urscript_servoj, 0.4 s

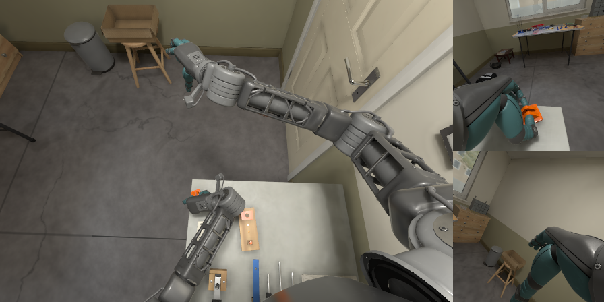R joints 40 36 -47 107 4 -55 61, 661 -129 363, 53 17 -83, 84 -1 54, 96, tips 15 -12 123, 21 106 124, 4 106 125, -13 107 122. L joints 9 -1 -62 76 -31 -100 151, 385 9 7, 41 -5 -91, -13 -99 0, 9, tips 18 -30 106, 18 -63 108, 6 -45 62, -10 -43 56. Torso joints 486. Base. Camera 209 -28 844, 31 -18 -93, -50 -87 0
servoj([0.7022, 0.6364, -0.8200, 1.8710, 0.0749, -0.9679, 1.0592]) # right
rq_move(0) # right
set_thumb([0.015, -0.012, 0.123]) # right
set_index([0.021, 0.106, 0.124]) # right
set_middle([0.004, 0.106, 0.125]) # right
set_ring([-0.013, 0.107, 0.122]) # right
servoj([0.1629, -0.0200, -1.0846, 1.3247, -0.5482, -1.7453, 2.6362]) # left
rq_move(230) # left
set_thumb([0.018, -0.030, 0.106]) # left
set_index([0.018, -0.063, 0.108]) # left
set_middle([0.006, -0.045, 0.062]) # left
set_ring([-0.010, -0.043, 0.056]) # left
set_torso([0.486])
set_base([0.000, 0.000, 0.0000])

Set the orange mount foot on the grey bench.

servoj([0.1629, -0.0232, -1.0837, 1.3148, -0.5487, -1.7385, 2.6402]) # left
rq_move(255) # left
set_thumb([0.016, -0.033, 0.105]) # left
set_index([0.019, -0.056, 0.105]) # left
set_middle([0.006, -0.045, 0.063]) # left
set_base([0.000, 0.000, -0.0004])
